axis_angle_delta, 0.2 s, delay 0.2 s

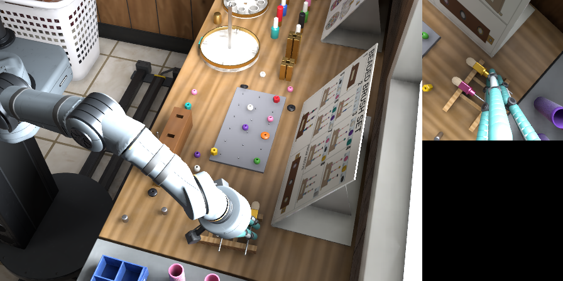R 739 -124 31, 30 34 -89, 95 -12 27, 13. Base. Camera 846 -713 1122, -20 59 -78, 96 29 -2

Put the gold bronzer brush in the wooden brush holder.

position: -2.8 1.9 4.2; rotation: -1.00 -0.03 -0.08 10.3; gripper: 0.0
